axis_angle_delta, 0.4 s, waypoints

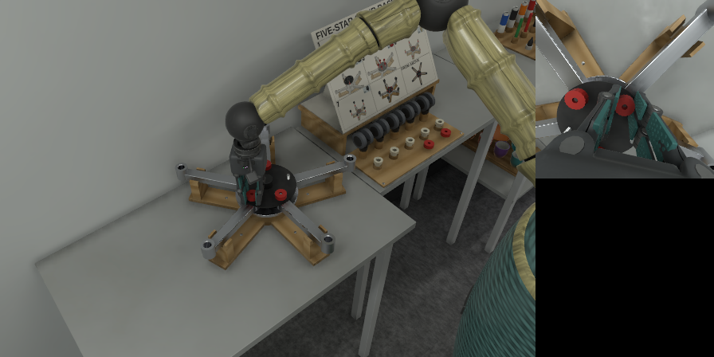R 753 -34 112, 0 0 -100, 89 45 0, 24. Camera 192 629 1033, 43 -56 -71, -82 -57 -4

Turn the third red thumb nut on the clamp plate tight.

position: -0.1 0.0 -0.1; rotation: 0.00 0.00 -1.00 50.8; gripper: 1.7
